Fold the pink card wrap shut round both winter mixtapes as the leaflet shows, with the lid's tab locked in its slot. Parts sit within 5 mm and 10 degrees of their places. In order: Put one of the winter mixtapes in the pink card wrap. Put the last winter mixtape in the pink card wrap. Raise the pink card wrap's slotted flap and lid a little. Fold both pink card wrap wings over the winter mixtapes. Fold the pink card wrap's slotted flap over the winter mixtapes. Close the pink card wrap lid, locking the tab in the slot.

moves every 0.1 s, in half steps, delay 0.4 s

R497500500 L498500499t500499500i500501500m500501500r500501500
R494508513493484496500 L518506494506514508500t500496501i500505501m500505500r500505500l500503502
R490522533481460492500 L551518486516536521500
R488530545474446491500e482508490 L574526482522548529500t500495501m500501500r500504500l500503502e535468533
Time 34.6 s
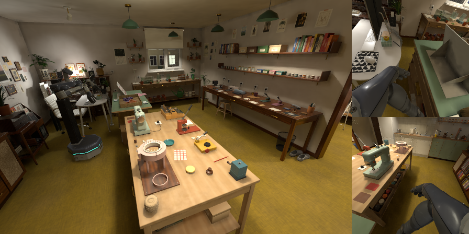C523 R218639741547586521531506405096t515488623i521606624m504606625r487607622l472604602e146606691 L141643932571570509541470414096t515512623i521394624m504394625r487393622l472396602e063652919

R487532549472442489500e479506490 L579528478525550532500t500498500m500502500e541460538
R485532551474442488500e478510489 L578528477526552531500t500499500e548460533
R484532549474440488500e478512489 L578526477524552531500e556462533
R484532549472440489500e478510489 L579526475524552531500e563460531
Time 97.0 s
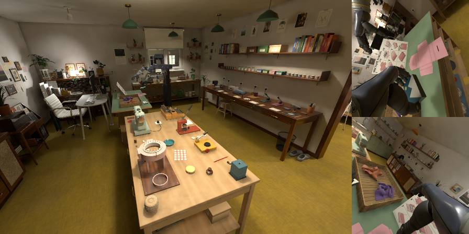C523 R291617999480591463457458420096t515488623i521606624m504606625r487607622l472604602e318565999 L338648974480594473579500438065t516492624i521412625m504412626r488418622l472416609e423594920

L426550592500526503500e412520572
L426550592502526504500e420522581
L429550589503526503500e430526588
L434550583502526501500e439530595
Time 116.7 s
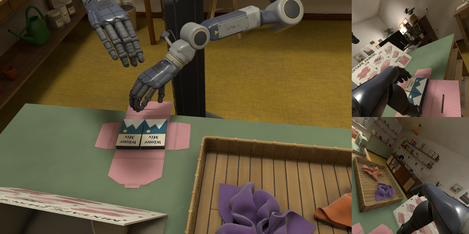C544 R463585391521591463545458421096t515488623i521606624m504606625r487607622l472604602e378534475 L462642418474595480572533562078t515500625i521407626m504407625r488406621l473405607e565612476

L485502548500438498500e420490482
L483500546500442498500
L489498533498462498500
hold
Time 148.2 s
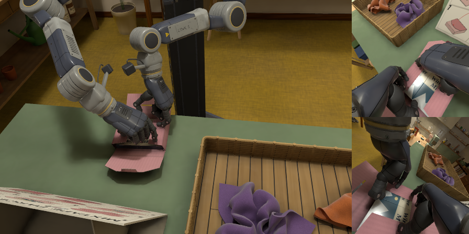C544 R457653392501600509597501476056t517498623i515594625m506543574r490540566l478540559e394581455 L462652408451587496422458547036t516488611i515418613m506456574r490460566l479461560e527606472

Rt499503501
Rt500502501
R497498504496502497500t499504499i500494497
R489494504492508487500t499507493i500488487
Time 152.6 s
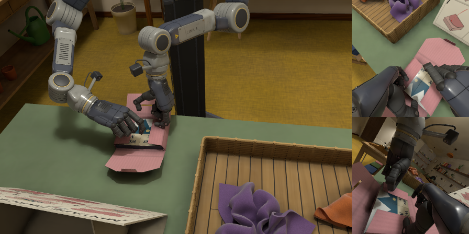C544 R452652393540590483583456464037t515511612i516581613m506543574r490540566l479539560e395600482 L461651409440580502430446547035t516488611i515419613m506456574r490460566l479461560e530608473

R504498503 Li500498500
hold
hold
R504500499508498515500t501497504i500505506 Li500497500
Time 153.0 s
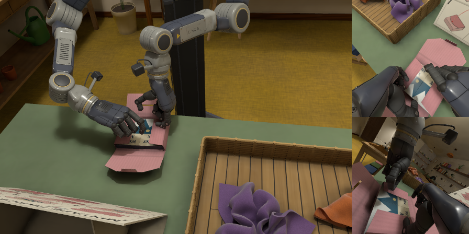C544 R453652393540590483583457464036t515511612i516581613m506543574r490540566l479539560e395600481 L462651409440580502430446547035t515488611i515420613m506456574r490460566l479461560e531608473

R507500497516494531500t502492510i500512512
R511498496518490531500t497489511i500509511e475440436
R513496494516488527500t502491507i500504505 L502500500i499497499
R513500494516488525500t501492503i500502501
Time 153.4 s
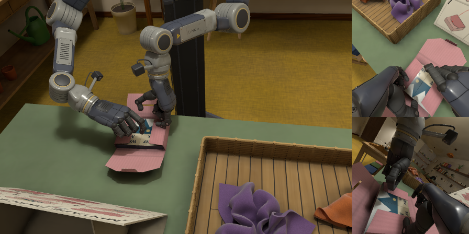C544 R453652393536592485585461464037t515511612i515583615m506543574r490540566l479539560e394598480 L462651409440580502430447547035t515488611i516419613m506456574r490460566l479461560e531608473

R515502494515488522500t499492500
R517502496513488522500t499494499
R514502498509488520500t501495499
R510502500504492511500 Li500499501
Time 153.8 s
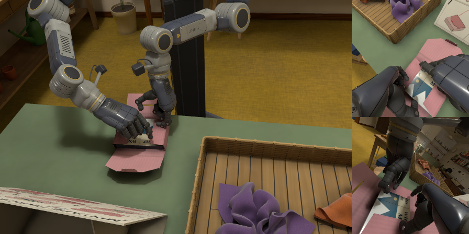C544 R455652392515599500594486468052t517501623i515592625m506543574r490540566l479539560e391586465 L462651409440580502430447547036t515488611i515418612m506456574r490460566l479461560e531608473

Li500499501
Rt501500500
R501498504500500500500t500501500
Rt500502500
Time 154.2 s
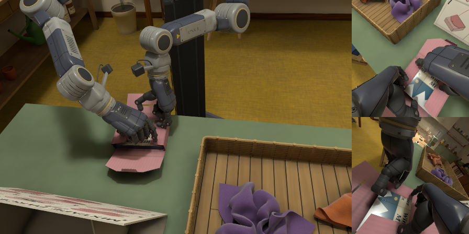C544 R457653391501600508597501475059t518495622i515594625m506543574r490540566l479539560e394581455 L462651408440580502430446547036t515488611i515418612m506456574r490460566l479461560e531608473

hold
Rt499502500
Rt499502501
Rt499503501 Li500499500
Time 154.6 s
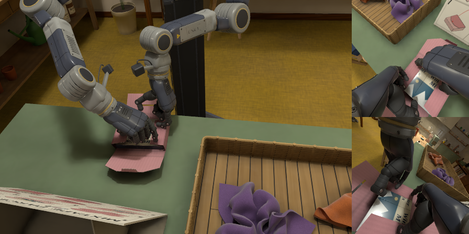C544 R457653392501600509597501476059t518495622i515594625m506543574r490540566l479539560e394580455 L462651409440580502430447547036t515488611i515418613m506456574r490460566l479461560e531608473

Li500500501
Rt499503500 Li499500500
Li499500500
Rt499502500
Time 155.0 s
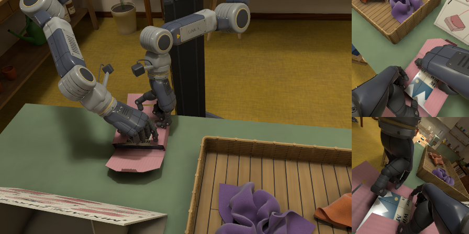C544 R457653392501600509597501476057t517497623i515594625m506543574r490540566l479539560e394580455 L462651409440580502430446547036t515488611i515418613m506456574r490460566l479461560e531608473

Rt499502501 Li500499500
Rt499503501 L502492514489498490500t500504508i500491512
L505478533470494473500t500513513i500484513
R502500502 L502468553461504462500t496513511i501488510
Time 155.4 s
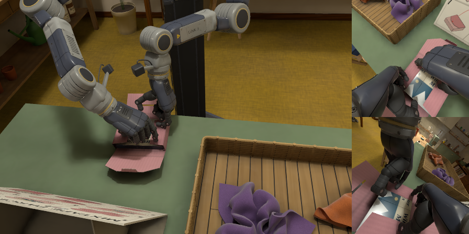C544 R457653392501600509597501476054t517500623i515594625m506543574r490540566l479539560e394580455 L462651408440580502430446547036t516488611i515419613m506456574r490460566l479461560e531608473

L501476573468526459500t499508505i501490502
L500480581474542458500t502504501i501498500
Rt499500500 L501484587479546454500t503502500i500501499
Rt499499500 L501486587480548457500t500502500e510510514
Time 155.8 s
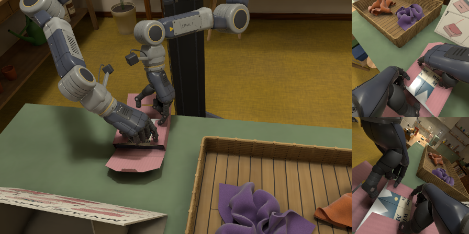C544 R457653392501600509597501476052t516502624i515594625m506543574r490540566l479539560e394581455 L464648414455589487422469555054t515499623i515404626m506456574r490460566l479461560e530610477

L500492583482550461500t499501500
Rt500498500 L498500577485554465500i500497498
L497506572490560472500i500496498
L496512564495562477500i500496498
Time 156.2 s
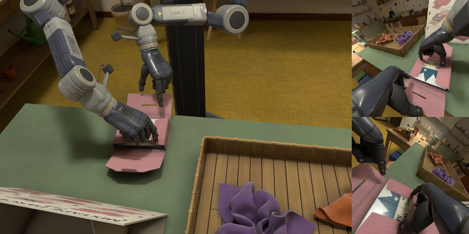C544 R457653392501600509597501476052t516502624i515594625m506543574r490540566l479539560e394581455 L464644433481596481441504581056t516503624i515406627m506456574r490460566l479461560e533614481

Rt500499500 L497516560495562477500i500496498
Rt500499500 L497526548497550481500i500496498
Rt500499500 L498542528499526492500i500496498
Rt500499500 L499542504498508498500i500496498e513504506
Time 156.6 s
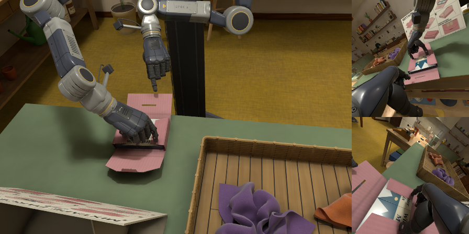C544 R457653392501600509597501476053t515501624i515594625m506543574r490540566l479539560e394581455 L464646448494597478485521597056t515503624i515407627m506456574r490460566l479461560e540618487

L498524484496502499500i500496498
L498502473496500501500i500496498
Ri500499500 L500488476i500496498
L499482478496500501500i500496498
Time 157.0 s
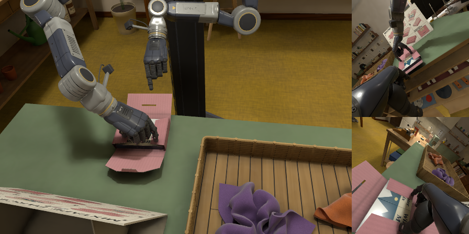C544 R457653392501600509597501476054t515500624i515594625m506543574r490540566l479539560e394581455 L463653454498597477511523597056t515503624i515407627m506456574r490460566l479461560e546620492

R502498502 L498478473494500501500i500496498
L497476467i500493498
L498474461
Rt501499501i500501500 L497476455i499491497
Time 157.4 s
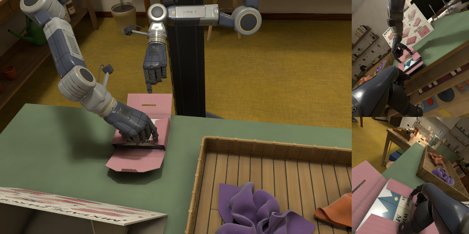C544 R457653392501600509597501476054t515500624i515594625m506543574r490540566l479539560e394581455 L463652448497597474511526596056t515503624i515408627m506456574r490460566l479461560e546620489

L497484453i499492496
L497490451i499492496
L497498455i500496495
Rt500501500i500497500m500500499l500500499 L498508461i500497497
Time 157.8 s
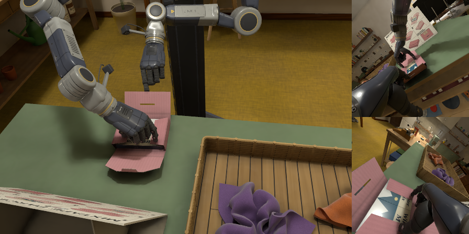C544 R457653392501600509597501476054t515499624i515594625m506543574r490540566l479539560e394581455 L462647439497596473511527596057t515503624i515406627m506456574r490460566l479461560e544618485

Rt499506501i500492501m500500497r500500497l500500498 L499514469
Rt499509501i500489501l501500497 L497520477i500499500
Rt499507500i500493501m500500497r500500497 L498522484i500500501
Rt500503499i500499500m500500497r500500497l501501498 L500522488i500501502
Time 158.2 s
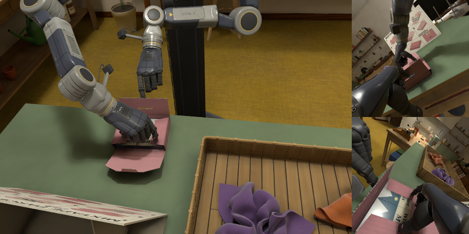C544 R457653392501600509597501476055t516499625i515594625m506543574r490540566l479539560e394581455 L461647429497596473511527596060t515503624i515400622m506456574r490460566l479461560e543616481

Rt500499499i500504500m500500497r500500497l500500498 L501518494502500500500
Rt500497500i500505500m500500497l500500498 L502516500504500501500i501504503
Rt500496500i500505500r500501499l500500499 L503516505506500499500i501507503
Rm500500501 L503514509506500499500i501509503
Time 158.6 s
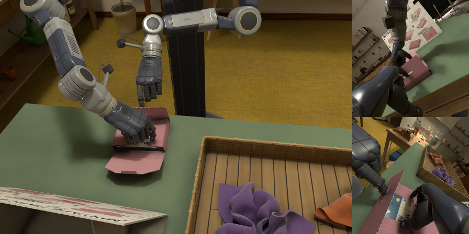C544 R457653392501600509597501476043t515507625i515585626m506543570r490540563l479540557e394581455 L460651424497596473511528596061t515503624i514398623m506456574r490460566l479461560e542615480

Rt500497499i500503499r500501501l500500501 L502510512i501512503e501498496
Ri500503499m500500503r500500502l500500502 L502508512i501512503
Rr500500502
Rm500500502r500500502 Li501507501
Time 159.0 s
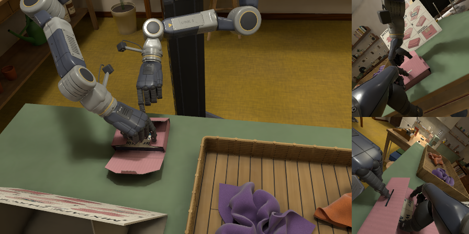C544 R457653392501600509597501476048t515503625i515590626m506543568r490541561l479540555e394581455 L460654424497597475511525596062t515503624i515397624m506456574r490460566l479461560e542615480

Rt500499500l500499501
Rm500500501r499500502l500499501 Li501503500
Ri500501500m500500501 Li500501500
Rl501500501 Li500499500
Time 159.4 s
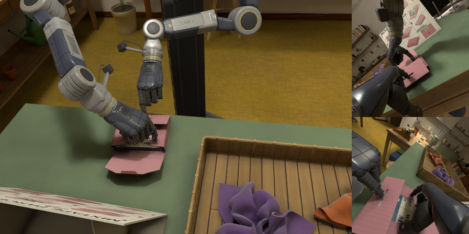C544 R457653392501600509597501476051t515502624i515592626m506543571r491541563l479540557e394581455 L460655425497597475510525596057t515503624i515406626m506456574r490460566l479461560e542615480

Rm500500501 L500500500i500499500
Ri500501500 L499500494500498500500i500498500
L500500488502498500500
Rt501499500 L500500488504500501500i501498500
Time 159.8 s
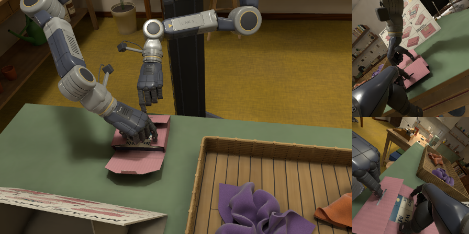C544 R457653392501600509597501476052t515501624i515592626m506543572r490541564l478539558e394581455 L460655425497597476511524596057t515503624i515407626m506456574r490460566l479461560e542615480

L500500488504500501500
L500500488504500499500
L500500490504500499500i500498499
L501502492i500497499
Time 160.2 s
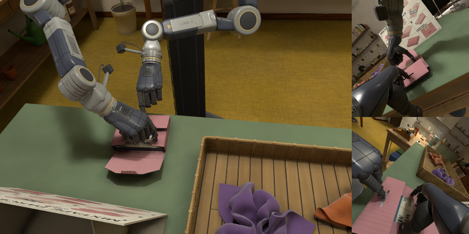C544 R457653392501600509597501476052t515501624i515593626m506543573r490541565l479539558e394581455 L460655423498597477510523597057t515503624i515405626m506456574r490460566l479461560e541614478

L503502492
Li500495499
hold
Li500496499
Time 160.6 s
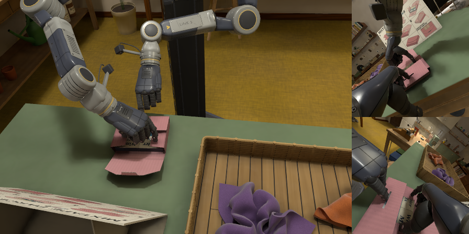C544 R457653392501600509597501476053t515500624i515593626m506543573r490541565l479539558e394581455 L459655421498598479510521597057t515503624i515406626m506456574r490460566l479461560e540613477

hold
hold
hold
hold
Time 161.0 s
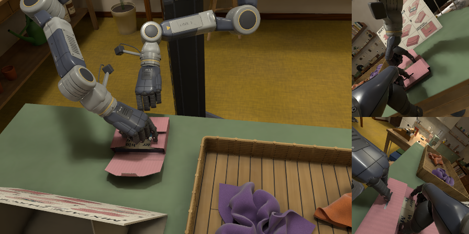C544 R457653392501600509597501476053t515500624i515593626m506543573r490541565l479539558e394581455 L460655420498598479510521597059t515503624i515403625m506456574r490460566l479461560e540613477

Li500501501
hold
Li499502501
hold
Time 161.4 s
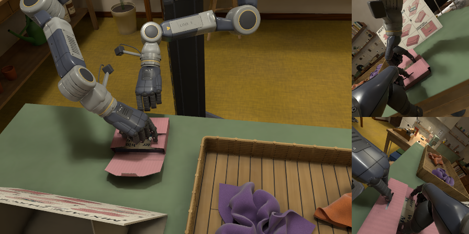C544 R457653392501600509597501476053t515500624i515593626m506543573r490541565l479539558e394581455 L460655420498598479510521597060t515503624i515401625m506456574r490460566l479461560e540613477

R502496502t500503500i500496500m500500501 Li499503500
R500478498t500509500i500490500m500500499
R497454491500504502500t500515500i500485500m500500497r500500497l500500498e491470491 L502500502
R493446469502522512500t500499500i500502500m500500501r500499501l500500501 Li500502500
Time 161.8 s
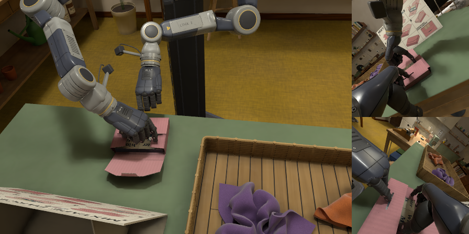C544 R457653392501600509597501476053t515500624i515593626m506543573r490541565l479539558e394581455 L460655420498598479510521597060t515503624i515401625m506456574r490460566l479461560e540613477

R488448446505540523500t500495500r500500502
R486462445505540521500r500500502 L501500504i500502501
R492482471500522510500r500500501
Li500503501
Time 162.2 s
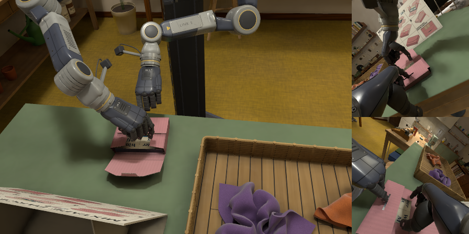C544 R456645388498600509595505469037t515511624i515582626m506543571r490541563l479539557e393574453 L459655420498598479510521597059t515503624i515403625m506456574r490460566l479461560e540613477

R499498504500500502500
hold
hold
L502498502500500500500
